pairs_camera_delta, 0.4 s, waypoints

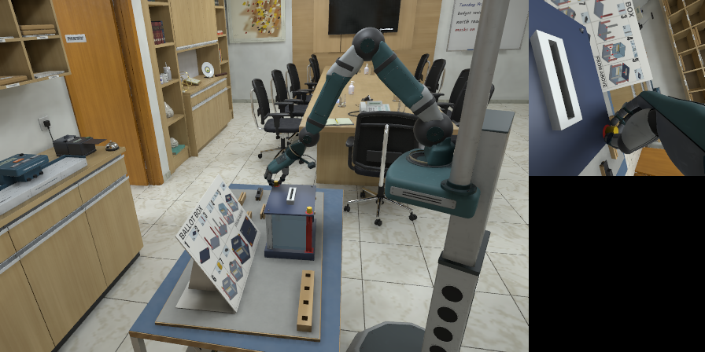R 49 24 1385, -2 67 74, -98 15 -16, 13, tips 16 35 124, 21 67 125, 4 60 125. Base. Camera 807, -4 -91 -41

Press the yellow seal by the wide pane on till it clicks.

position x=+0 y=-4 z=-2 rotation rx=+0.0 ry=-0.1 rz=+0.0 grip=-13 thumb thumb_x=-2 thumb_y=+6 thumb_z=-1 index index_x=+0 index_y=-5 index_z=-1 middle middle_x=+0 middle_y=-6 middle_z=-2 | base forward=+0 left=+0 turn_left=+0.0
